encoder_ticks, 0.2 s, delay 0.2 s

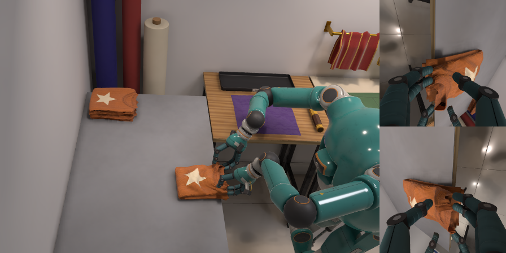R joints 66 52 -40 124 46 -84 -115, 525 -107 53, 51 23 -83, -85 -3 -53, 37, tips 0 -28 145, 12 27 147, -12 27 147. L joints 109 51 -90 120 -130 67 103, 520 25 53, 53 -19 -83, 84 3 54, 37, tips 0 28 145, 12 -27 146, -12 -27 146. Torso joints 409. Base. Camera 820 1110 1290, -9 -76 -65, -100 5 9
2801,2644,1591,3453,2568,1089,743,37,0,-28,145,12,27,147,-12,27,147,3290,2630,1022,3408,573,2809,3221,37,0,28,145,12,-27,146,-12,-27,146,409,0,0,2048

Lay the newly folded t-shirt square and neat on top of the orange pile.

2816,2640,1598,3440,2632,1058,743,38,0,-29,145,12,27,146,-12,27,147,3307,2635,1021,3396,656,2787,3193,37,0,28,145,12,-27,146,-12,-27,146,410,0,0,2048
